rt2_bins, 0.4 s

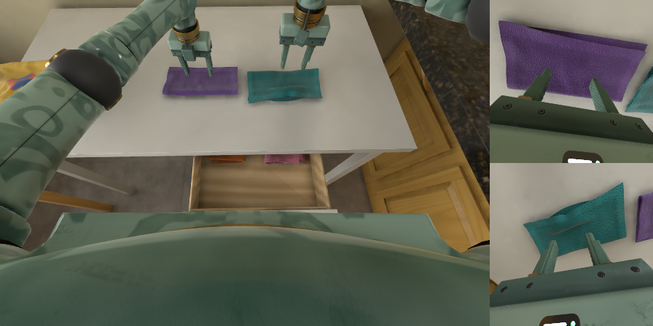R 614 -143 895, 1 0 -100, 6 100 0, 50. L 653 155 833, 3 0 -100, -5 -100 0, 68. Base. Head 0 69. Camera 145 0 1292, 36 0 -93, 0 -100 0

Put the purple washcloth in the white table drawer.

0 128 128 128 128 128 128 139 130 128 106 128 128 128 97 128 128 128 128 128
